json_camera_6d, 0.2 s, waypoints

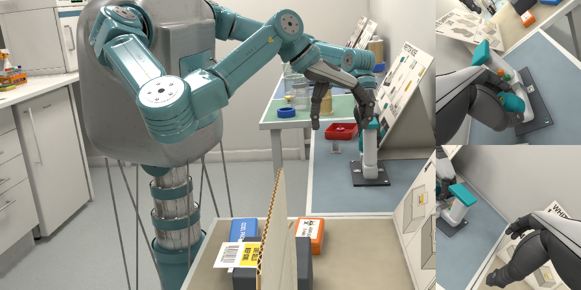R 250 -47 963, 11 95 29, 98 -6 -18, 80, tips 15 -1 125, 24 94 126, 7 94 126. L 383 -5 1204, 11 95 29, -3 -29 96, 29, tips 18 -25 124, 25 -69 125, 6 -68 125. Base. Camera 450, -11 -95 -29
{"right": {"position": [0.250, -0.047, 0.963], "rotation": [0.151, -0.303, 0.941, 0.982, -0.063, -0.178], "gripper": 0.080, "thumb": [0.015, -0.001, 0.125], "index": [0.024, 0.094, 0.126], "middle": [0.007, 0.094, 0.126]}, "left": {"position": [0.383, -0.005, 1.204], "rotation": [-0.993, 0.115, -0.001, -0.034, -0.292, 0.956], "gripper": 0.029, "thumb": [0.018, -0.025, 0.124], "index": [0.025, -0.069, 0.125], "middle": [0.006, -0.068, 0.125]}, "base": [0.000, 0.000, 0.000]}

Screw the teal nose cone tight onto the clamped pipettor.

{"right": {"position": [0.250, -0.047, 0.963], "rotation": [0.153, -0.303, 0.941, 0.982, -0.063, -0.180], "gripper": 0.080, "thumb": [0.015, 0.000, 0.125], "index": [0.024, 0.094, 0.125], "middle": [0.007, 0.094, 0.126]}, "left": {"position": [0.382, -0.004, 1.204], "rotation": [-0.954, 0.018, 0.298, 0.278, -0.306, 0.910], "gripper": 0.014, "thumb": [0.018, -0.058, 0.111], "index": [0.022, -0.050, 0.120], "middle": [0.006, -0.052, 0.119]}, "base": [0.000, 0.000, 0.000]}
